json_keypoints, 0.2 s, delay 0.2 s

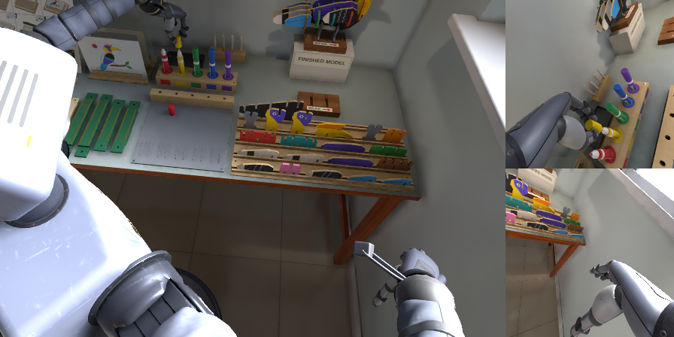R 437 -427 994, 0 0 -100, 100 0 0, 96, tips 15 -12 123, 21 106 124, 4 106 125, -13 107 122, -28 104 102. L 634 496 963, 0 1 -100, -100 -8 0, 12, tips 15 -32 124, 24 -59 126, 7 -60 125, -10 -43 56, -22 -42 51. Base. Camera 79 -320 1649, 44 34 -83, 69 -72 6
{"right": {"points": [436.6, -426.9, 1114.4, 378.5, -426.9, 994.4, 494.5, -426.7, 994.4], "thumb": [14.9, -12.0, 123.1], "index": [21.1, 105.6, 124.2], "middle": [3.9, 106.3, 125.3], "ring": [-12.6, 106.7, 121.6], "little": [-28.2, 104.3, 102.2]}, "left": {"points": [634.1, 494.7, 1083.0, 618.4, 495.2, 962.9, 650.4, 497.6, 963.0], "thumb": [15.2, -32.5, 124.1], "index": [24.1, -59.1, 125.5], "middle": [6.6, -60.2, 125.1], "ring": [-9.9, -42.9, 56.0], "little": [-21.7, -41.7, 51.2]}, "base": [0.0, 0.0, 0.000]}

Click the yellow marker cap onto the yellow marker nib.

{"right": {"points": [436.5, -427.1, 1114.3, 378.5, -427.1, 994.3, 494.5, -427.0, 994.3]}, "left": {"points": [633.7, 498.4, 1076.8, 624.4, 496.3, 956.8, 644.3, 497.8, 956.9], "thumb": [17.1, -44.4, 121.1], "index": [22.9, -53.2, 123.7], "middle": [6.3, -54.3, 122.5], "ring": [-10.0, -43.2, 55.8], "little": [-21.0, -40.9, 52.0]}}
